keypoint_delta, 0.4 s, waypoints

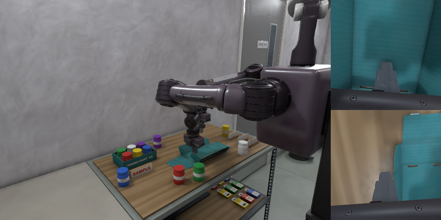R 213 454 1179, 0 100 -1, 63 -1 -78, 0. L 152 528 1005, 10 99 9, 63 1 -78, 0. Base. Camera 553, -1 26 97, 100 2 0

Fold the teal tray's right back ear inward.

R515547509502501502502501502 L501511499501499499501500499 B500500500
